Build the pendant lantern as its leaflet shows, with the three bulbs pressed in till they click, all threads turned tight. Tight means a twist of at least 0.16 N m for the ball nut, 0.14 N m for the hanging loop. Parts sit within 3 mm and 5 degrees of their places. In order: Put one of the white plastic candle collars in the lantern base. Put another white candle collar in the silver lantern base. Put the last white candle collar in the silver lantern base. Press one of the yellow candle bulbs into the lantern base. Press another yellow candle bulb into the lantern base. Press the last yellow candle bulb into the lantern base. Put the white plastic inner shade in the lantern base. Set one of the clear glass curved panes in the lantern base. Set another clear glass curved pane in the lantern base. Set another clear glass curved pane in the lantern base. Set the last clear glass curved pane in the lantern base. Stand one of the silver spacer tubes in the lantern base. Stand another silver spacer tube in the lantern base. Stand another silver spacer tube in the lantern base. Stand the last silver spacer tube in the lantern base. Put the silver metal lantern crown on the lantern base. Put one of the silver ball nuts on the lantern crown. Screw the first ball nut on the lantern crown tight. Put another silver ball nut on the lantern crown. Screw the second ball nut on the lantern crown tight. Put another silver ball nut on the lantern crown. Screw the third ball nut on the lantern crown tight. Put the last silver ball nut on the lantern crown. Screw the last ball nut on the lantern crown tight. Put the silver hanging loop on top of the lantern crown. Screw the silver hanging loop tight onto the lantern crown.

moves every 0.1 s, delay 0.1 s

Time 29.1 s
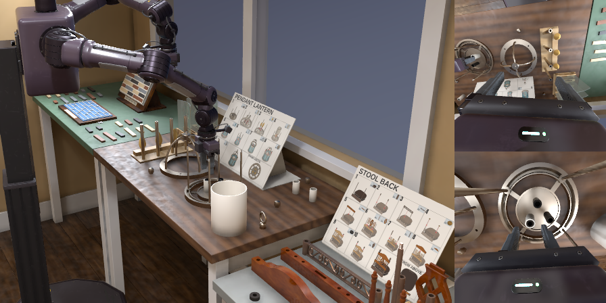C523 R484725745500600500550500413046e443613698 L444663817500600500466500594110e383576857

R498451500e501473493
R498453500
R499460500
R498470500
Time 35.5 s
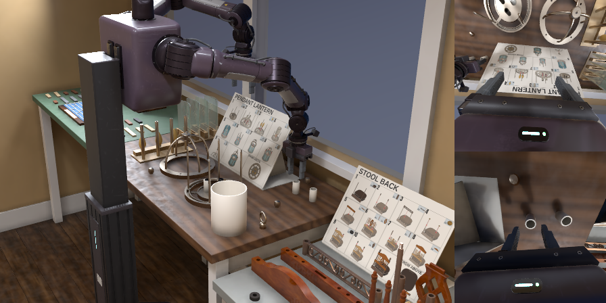C523 R567732745500600500564500424046e538620691 L518663796500600500447500585110e450576823

hold
hold
hold
R500509500
R502520501501500500500
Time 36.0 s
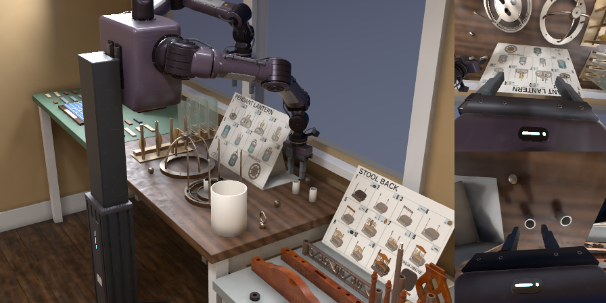C523 R567733745500600500564500424046e539620691 L518663796500600500447500585110e450576823

R501524500
R499520499
R498511500
hold
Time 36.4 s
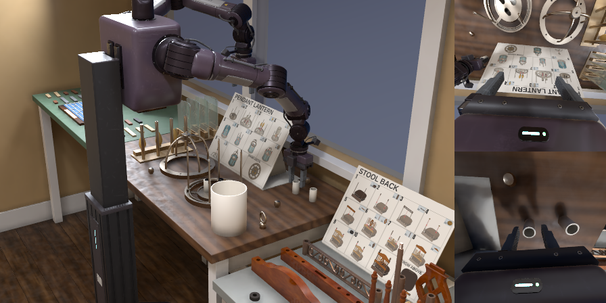C523 R568742745500600500565500424046e535627695 L518663796500600500447500585110e450576823

hold
R498499499500500499460
R499499499500500500460
R499499499500500500460
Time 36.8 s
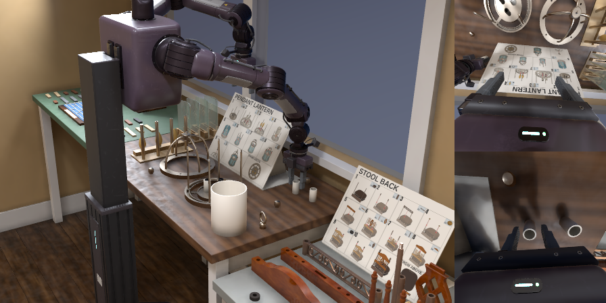C523 R568743745500600500565500424046e535627695 L518663796500600500447500585110e450576823

hold
hold
R498498499500500500470
hold
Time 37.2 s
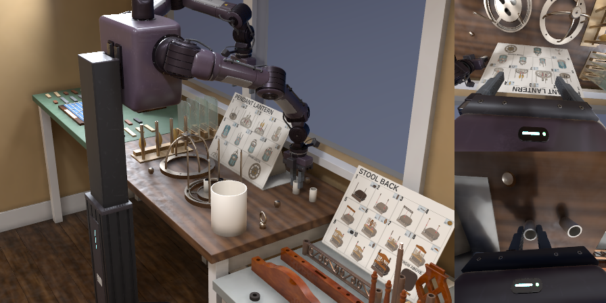C523 R568743745500600500565500424026e535627695 L518663796500600500447500585110e450576823

hold
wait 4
R498484500 L490499512e491493503
R497468500 L480499527e480490509
R496456500 L473498536e472495515
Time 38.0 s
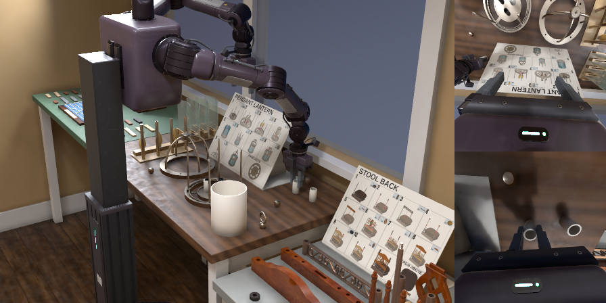C523 R568738746500600501564500424025e538622692 L516663800500600500447500585110e445573825

R493451501e509470490 L469498541e469501518
R492448503e507469492 L468497543e468502517
R490450504499499500500e504473494 L469498543e469503514
R484454507500497501500e502477497 L470499542e470503511
